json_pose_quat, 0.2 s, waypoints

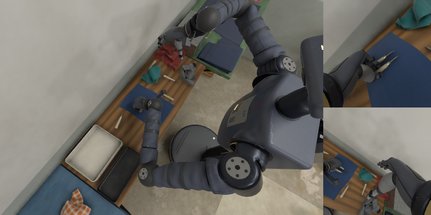R 499 -105 364, 0 0 -100, 100 0 0, 96, tips 15 -12 123, 21 106 124, 4 106 125, -13 107 122, -28 104 102. L 549 77 20, 0 1 -100, -100 10 0, 10, tips 15 -33 125, 21 -58 126, 4 -58 125, -13 -55 121, -28 -54 109. Base. Camera 311 347 876, 14 -35 -92, -85 -52 7
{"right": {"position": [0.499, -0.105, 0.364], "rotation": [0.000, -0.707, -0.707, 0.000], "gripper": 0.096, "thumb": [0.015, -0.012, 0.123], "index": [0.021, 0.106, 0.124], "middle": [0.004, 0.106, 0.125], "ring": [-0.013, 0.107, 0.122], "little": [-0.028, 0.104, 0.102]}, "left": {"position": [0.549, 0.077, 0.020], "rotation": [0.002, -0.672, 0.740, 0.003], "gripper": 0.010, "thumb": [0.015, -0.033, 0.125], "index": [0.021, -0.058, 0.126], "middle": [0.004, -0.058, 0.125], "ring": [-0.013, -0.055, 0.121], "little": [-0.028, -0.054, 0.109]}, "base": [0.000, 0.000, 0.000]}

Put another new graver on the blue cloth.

{"right": {"position": [0.498, -0.105, 0.364]}, "left": {"position": [0.549, 0.077, 0.021], "gripper": 0.013, "thumb": [0.015, -0.031, 0.125], "index": [0.021, -0.060, 0.126], "middle": [0.004, -0.060, 0.125], "ring": [-0.013, -0.057, 0.121], "little": [-0.028, -0.057, 0.109]}, "base": [0.001, 0.000, 0.001]}
